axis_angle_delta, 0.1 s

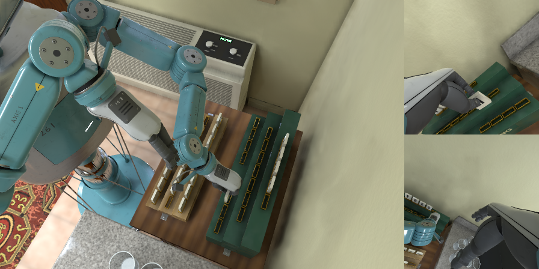R 466 38 636, 0 0 -100, 100 0 0, 96, tips 15 -12 123, 21 106 124, 4 106 125. L 594 151 269, 11 4 -99, -94 -33 -12, 0, tips 15 -37 124, 17 -55 125, 7 -45 63. Base. Camera 699 -92 1148, -28 35 -89, 80 60 -2

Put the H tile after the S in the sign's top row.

right position: 0.0 0.0 0.0
left position: 4.9 2.7 0.9; rotation: -0.08 -0.99 -0.11 0.4; thumb: 0.1 -1.0 -0.4; index: 0.1 0.9 -0.3; middle: 0.0 0.0 0.0
base: 0.0 0.0 0.0
